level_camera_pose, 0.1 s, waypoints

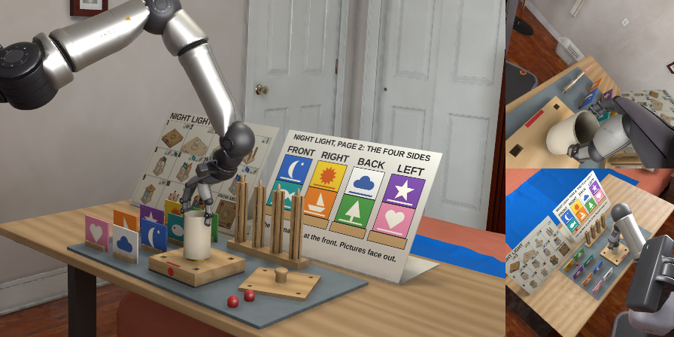R -100 399 1457, -2 100 -2, -67 0 74, 51, tips 12 7 105, 20 70 105, 6 71 105, -8 36 47. Base. Camera 526, 1 20 98, 100 -4 0
R475600614498600498433500574051t500500500i500500500m500500500r500500500 B500500500

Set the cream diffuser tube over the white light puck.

R475601614498600498433500574036t501517498i499490499m500492498 B501501501
